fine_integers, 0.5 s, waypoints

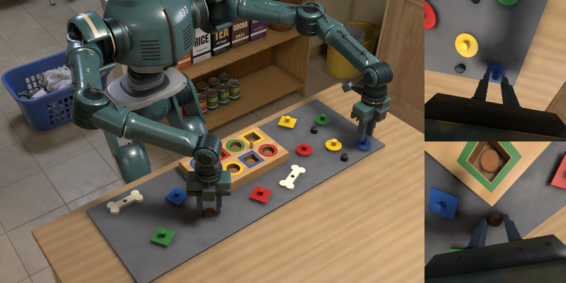R 561 -158 27, 0 0 -100, 57 82 0, 36. L 610 374 58, 0 0 -100, 0 100 0, 27. Base. Camera 1353 -683 1073, -63 43 -65, 57 82 -2
56058,-15803,2720,-9313,-29953,-37,3580,60990,37405,5838,-14,31397,-23,2653,0,0,0

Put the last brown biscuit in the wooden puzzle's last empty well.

56064,-15809,4620,-9256,-29994,-52,2269,61004,37449,5861,-15,31397,-22,2652,0,22,2
